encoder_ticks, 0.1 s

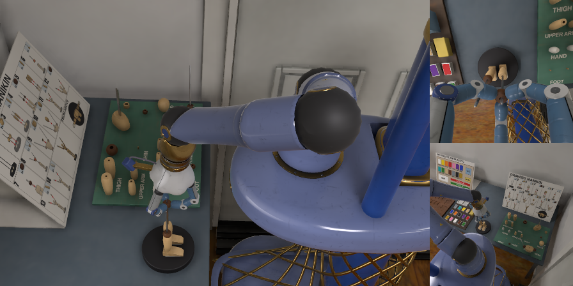R joints -83 52 -74 139 79 49 78, 367 108 162, 11 2 -99, -59 -80 -8, 13, tips 0 -15 132, 13 7 132, -12 7 132. Torso joints 589. Base. Camera 315 808 1160, -4 -66 -75, -100 1 5
1103,2635,1206,3633,2948,2600,2935,13,0,-15,132,13,7,132,-12,7,132,589,0,0,2048

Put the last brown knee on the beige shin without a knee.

1149,2677,1283,3633,3048,2583,2870,0,0,-11,130,7,4,128,-6,4,128,589,0,0,2048
